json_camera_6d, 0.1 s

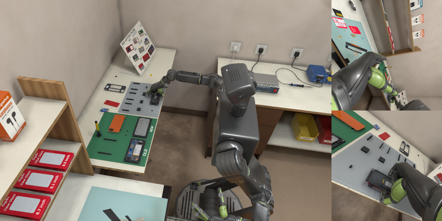R -75 -91 1772, -4 79 61, -98 -14 12, 30, tips 16 16 107, 16 78 108, 6 43 74, -10 40 66, -22 40 57. L 162 345 975, -42 -81 42, 89 -45 3, 96, tips 15 12 123, 21 -106 124, 4 -106 125, -13 -107 122, -28 -104 102. Base. Camera 1193, 2 -71 -70
{"right": {"position": [-0.075, -0.091, 1.772], "rotation": [-0.180, 0.599, -0.780, -0.983, -0.144, 0.116], "gripper": 0.030, "thumb": [0.016, 0.016, 0.107], "index": [0.016, 0.078, 0.108], "middle": [0.006, 0.043, 0.074], "ring": [-0.010, 0.040, 0.066], "little": [-0.022, 0.040, 0.057]}, "left": {"position": [0.162, 0.345, 0.975], "rotation": [-0.161, -0.385, -0.909, 0.893, -0.449, 0.032], "gripper": 0.096, "thumb": [0.015, 0.012, 0.123], "index": [0.021, -0.106, 0.124], "middle": [0.004, -0.106, 0.125], "ring": [-0.013, -0.107, 0.122], "little": [-0.028, -0.104, 0.102]}, "base": [0.000, 0.000, 0.000]}

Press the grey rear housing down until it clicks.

{"right": {"position": [-0.075, -0.092, 1.772], "rotation": [-0.176, 0.613, -0.770, -0.983, -0.142, 0.112], "gripper": 0.030, "thumb": [0.016, 0.016, 0.107], "index": [0.016, 0.078, 0.108], "middle": [0.006, 0.043, 0.074], "ring": [-0.010, 0.040, 0.066], "little": [-0.022, 0.040, 0.058]}, "left": {"position": [0.162, 0.346, 0.975], "rotation": [-0.161, -0.384, -0.909, 0.893, -0.449, 0.031], "gripper": 0.096, "thumb": [0.015, 0.012, 0.123], "index": [0.021, -0.106, 0.124], "middle": [0.004, -0.106, 0.125], "ring": [-0.013, -0.107, 0.122], "little": [-0.028, -0.104, 0.102]}, "base": [0.000, 0.000, 0.000]}
